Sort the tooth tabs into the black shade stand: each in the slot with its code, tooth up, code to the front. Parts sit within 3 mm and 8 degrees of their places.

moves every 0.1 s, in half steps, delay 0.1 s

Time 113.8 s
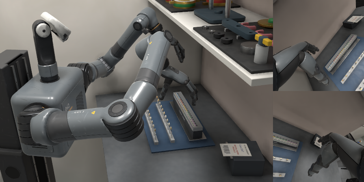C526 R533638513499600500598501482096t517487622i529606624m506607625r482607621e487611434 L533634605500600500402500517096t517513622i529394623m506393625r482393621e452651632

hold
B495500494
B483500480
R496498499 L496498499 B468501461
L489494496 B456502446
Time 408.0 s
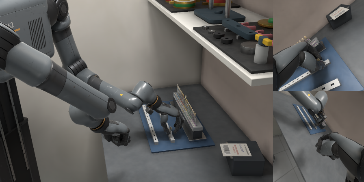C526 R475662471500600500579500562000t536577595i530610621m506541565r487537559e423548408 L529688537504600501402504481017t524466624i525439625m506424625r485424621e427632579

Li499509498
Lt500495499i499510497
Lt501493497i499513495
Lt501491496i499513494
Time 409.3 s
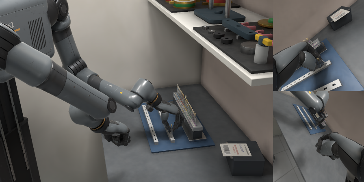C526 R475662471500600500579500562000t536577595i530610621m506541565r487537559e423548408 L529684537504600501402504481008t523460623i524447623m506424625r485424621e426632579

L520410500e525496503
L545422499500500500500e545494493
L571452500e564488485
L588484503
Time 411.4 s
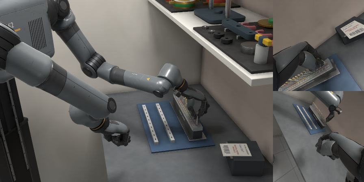C526 R475662471500600500579500562000t536577595i530610621m506541565r487537559e423548408 L555672539504600501402504480008t523460623i524447623m506424625r485424621e448626574

L498512500
L500512500
L500510500
L500508500
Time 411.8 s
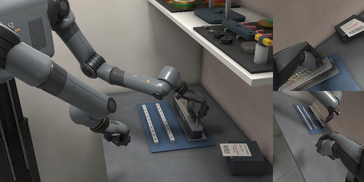C526 R475662471500600500579500562000t536577595i530610621m506541565r487537559e423548408 L555675539504600501402504481008t523460623i524447623m506424625r485424621e448626574

L500506500
hold
L500500500
hold
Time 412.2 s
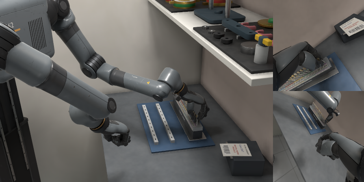C526 R475662471500600500579500562000t536577595i530610621m506541565r487537559e423548408 L555676539504600501402504481008t523460623i524447623m506424625r485424621e448626573

Lt500507500i501495500
Lt501514500i501494501
Lt502513499i501494500
Lt500511500i501494500
Lt499502501i501494500
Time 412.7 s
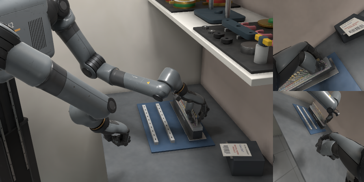C526 R475662471500600500579500562000t536577595i530610621m506541565r487537559e423548408 L555676539504600501402504481023t525472623i525441624m506424625r485424621e448626573

Lt499497501i500496501
hold
hold
hold
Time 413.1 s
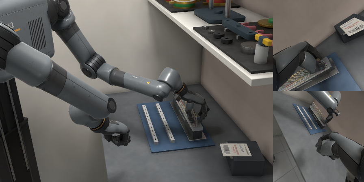C526 R475662471500600500579500562000t536577595i530610621m506541565r487537559e423548408 L555676539504600501402504481024t524471624i525436624m506424625r485424621e448626573

hold
L500480500t493506500i501493500m500505500r500505500
L496456503t493512500i501488500m500499500r500499500
L487436517t495517500i502484500m500493500r499493500
L474430534t498518500i502483500m500486500r499487500
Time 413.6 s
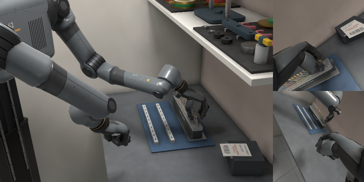C526 R475662471500600500579500562000t536577595i530610621m506541565r487537559e423548408 L555671539504600501402505480032t519476624i526429624m506426625r485426621e448626574

L456448558t499518500i502483500m500484500r499485500e462504553
L442470579t500518500i501485500m500483500r498483500
L436482588t500516499i502484499m500483499r499486500
L436484588t500514498i501487499m500486500r499488500
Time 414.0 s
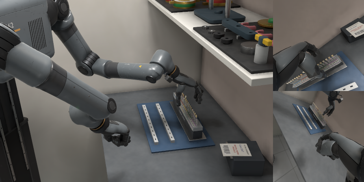C526 R475662471500600500579500562000t536577595i530610621m506541565r487537559e423548408 L546660551505600501402505480075t517499624i528408625m506407625r483408621e440627584

L436484588m500491500r499492500
L437484584i500497499m500496500r499494500
L437484584
L438484586e424476550
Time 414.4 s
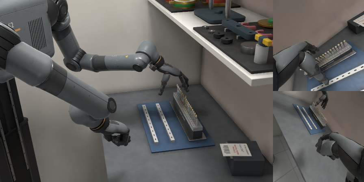C526 R475662471500600500579500562000t536577595i530610621m506541565r487537559e423548408 L532656570505600501402505481096t516513622i529395624m506393625r482394621e423626596

L436484588
L436484588
L438484586
L441484581
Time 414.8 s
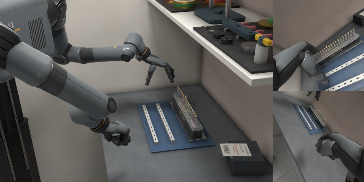C526 R475662471500600500579500562000t536577595i530610621m506541565r487537559e423548408 L519653589505600501402505481096t517513622i529398625m506393625r482393621e406620606

L453488562
L468492543
L484496524
hold
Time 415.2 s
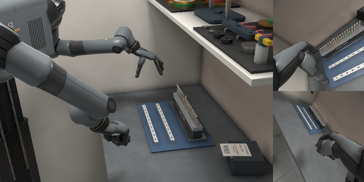C526 R475662471500600500579500562000t536577595i530610621m506541565r487537559e423548408 L508650603505600501402505481096t517513622i529398625m506393625r482393621e394614610

hold
hold
hold
hold
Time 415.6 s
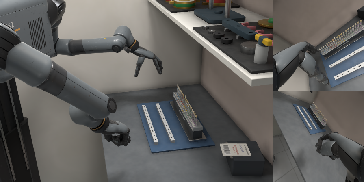C526 R475662471500600500579500562000t536577595i530610621m506541565r487537559e423548408 L508650604504600501402505480096t517513622i529398625m506393625r482393621e393614610

Rt500499502m500500501
Rt498485515i500499501m500498512r500498505
Rt493453530i500497502m500511540r501499527
Rt488427526i500496502m500542555r499522554
Rt485431512m500565543r496557554
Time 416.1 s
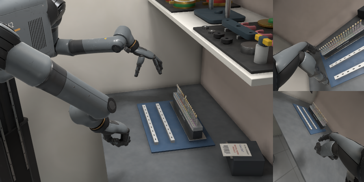C526 R475662471500600500579500562000t534560612i529609622m506539582r488534569e423548408 L508650604504600501402504480096t517513622i529398625m506393625r482393621e393614610

Rt488454498m500554518r495568531
Rt493478495r496541507
Rm500510499r498518498
Rr499509498
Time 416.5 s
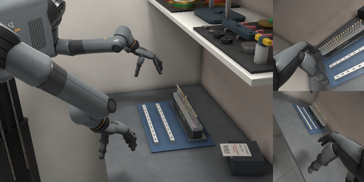C526 R475662471500600500579500562096t518491623i529606623m506603625r483598623e423548408 L508650604504600501402505480096t517513622i529398625m506393625r482393621e393614610

hold
hold
hold
hold
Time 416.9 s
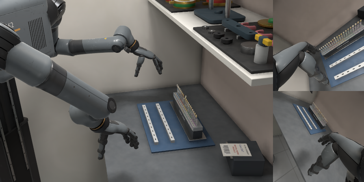C526 R475662471500600500579500562096t517488622i529606623m506607625r482607621e423548408 L508650604504600501402504480096t517513622i529398625m506393625r482393621e393614610

hold
hold
hold
hold
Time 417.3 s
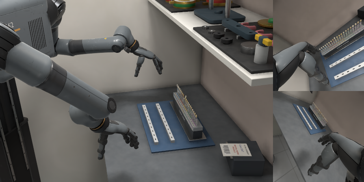C526 R475662471500600500579500562096t517487622i529606623m506607625r482607621e423548408 L508650604504600501402504480096t517513622i529398625m506393625r482393621e393614610

hold
hold
hold
hold
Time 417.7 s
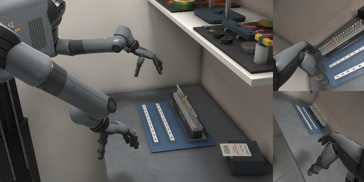C526 R475662471500600500579500562096t517487622i529606623m506607625r482607621e423548408 L508650604504600501402504480096t517513622i529398625m506393625r482393621e393614610

done
